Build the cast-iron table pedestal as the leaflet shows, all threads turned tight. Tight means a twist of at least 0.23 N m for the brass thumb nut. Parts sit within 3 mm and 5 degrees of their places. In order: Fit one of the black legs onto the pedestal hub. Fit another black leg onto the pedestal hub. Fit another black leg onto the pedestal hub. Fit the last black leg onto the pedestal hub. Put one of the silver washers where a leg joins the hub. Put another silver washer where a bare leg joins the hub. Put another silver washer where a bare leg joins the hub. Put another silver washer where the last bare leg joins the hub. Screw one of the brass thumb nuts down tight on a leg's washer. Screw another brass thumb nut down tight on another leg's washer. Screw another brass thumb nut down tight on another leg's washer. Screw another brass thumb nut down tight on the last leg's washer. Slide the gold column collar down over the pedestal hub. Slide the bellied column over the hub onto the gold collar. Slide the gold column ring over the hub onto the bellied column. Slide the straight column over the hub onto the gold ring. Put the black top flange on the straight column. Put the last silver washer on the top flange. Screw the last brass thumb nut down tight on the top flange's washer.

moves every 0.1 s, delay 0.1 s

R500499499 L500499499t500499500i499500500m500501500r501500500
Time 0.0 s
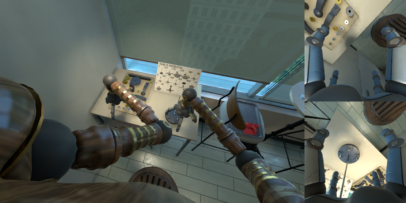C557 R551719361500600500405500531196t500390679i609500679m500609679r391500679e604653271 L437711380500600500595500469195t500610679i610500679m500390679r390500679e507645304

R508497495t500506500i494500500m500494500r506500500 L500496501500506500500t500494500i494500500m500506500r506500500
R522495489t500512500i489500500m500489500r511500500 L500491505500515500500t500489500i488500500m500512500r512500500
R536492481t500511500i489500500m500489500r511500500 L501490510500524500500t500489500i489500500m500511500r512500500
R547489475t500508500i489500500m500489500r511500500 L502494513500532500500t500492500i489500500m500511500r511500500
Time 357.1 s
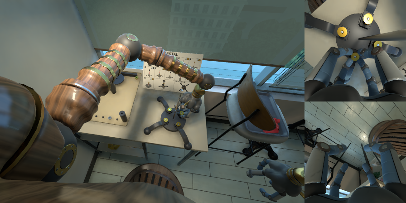C557 R637690259500600500405500531080t500450679i550500679m500550679r450500679e653571169 L547691355472595488404472503027t500524679i524500679m500477678r478501677e472580371

Lr499500500
L499499499
L499499499500499500500t500501500r499500501
L500496500504486501500r498500501e503495500
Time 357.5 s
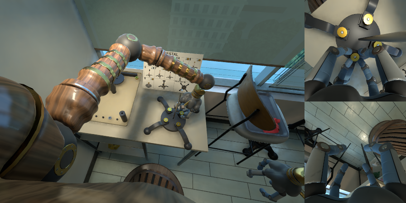C557 R637690259500600500405500531080t500450679i550500679m500550679r450500679e654571169 L547691355472595488404472503032t500526679i526500679m500474678r476501677e472580371

L501492500509469504500e503491500
L501491500512459505500m500499501e503493500
L500495500512457505500r499499501e502496500
L498498499512457506500e504499499
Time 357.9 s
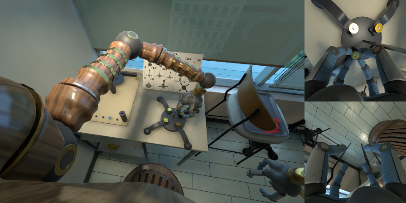C557 R637690259500600500405500531080t500450679i550500679m500550679r450500679e653571169 L548689356472595488416470455033t500526679i527500679m500474679r474501678e473578371

L498499499513456506500
L499499499513456505500e504499499
L499499500513457505500
L499499500513457505500e504496500
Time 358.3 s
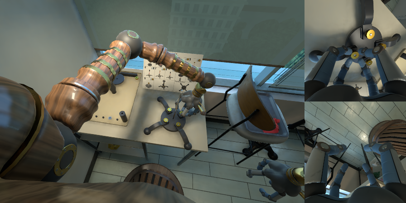C557 R637691259500600500405500531080t500450679i550500679m500550679r450500679e654571169 L548689355472595488466478408034t500527679i527500679m500473679r473500679e473577371

L498500499512456505500
L499499499512456505500e505498499
L499499499513456506500
L498499499513455506500e505497499
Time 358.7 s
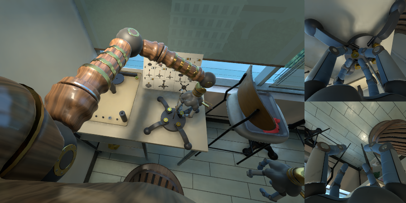C557 R637690259500600500405500531080t500450679i550500679m500550679r450500679e654571168 L548689355472595488532497405034t500527679i527500679m500473679r473500679e474575371

L497502499513455505500
L497504500513456505500e505500499
L497505499510465505500e506501498
L498502499505482502500e504500499
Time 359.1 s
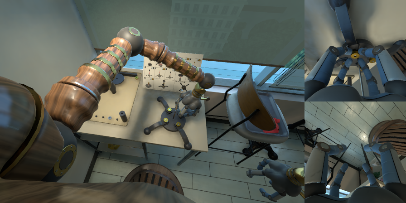C557 R637690259500600500405500531080t500450679i550500679m500550679r450500679e654571169 L548690355472595488583517447034t500527679i527500679m500473679r473500679e475574371

hold
hold
hold
hold
L499501499t500498500i497500500m500503500r503500500
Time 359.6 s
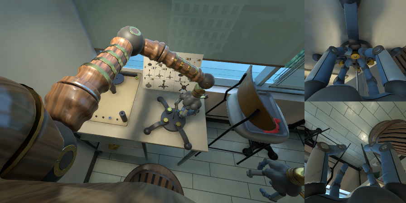C557 R637690259500600500405500531080t500450679i550500679m500550679r450500679e653571169 L547690355472595487587519456034t500527679i527500679m500473679r473500679e475573371

L499502499500503500500t500495500i494500500m500506500r506500500
L499501499495520498500t500495500
L499500499490537495500t500495500i498500499m500506499r506500499e501507499
L498500499487544494500t500499500i496501499m500503499r503500499
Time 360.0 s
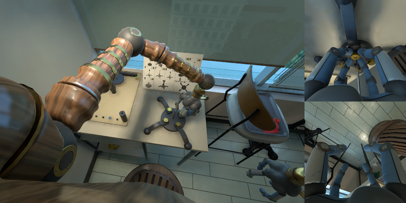C557 R637690259500600500405500531080t500450679i550500679m500550679r450500679e653571169 L548691355472595488581517444026t500523679i523499680m500477680r477500680e475574371

L498499499487544494500t500497498i491501496m500507496r507500496e499503500
L498499499487543494500t500493496i486501494m501512494r512499494
L499499499488544495500t500491495i484502492m501513493r514499493e500503499
L499499499488544495500r513498493
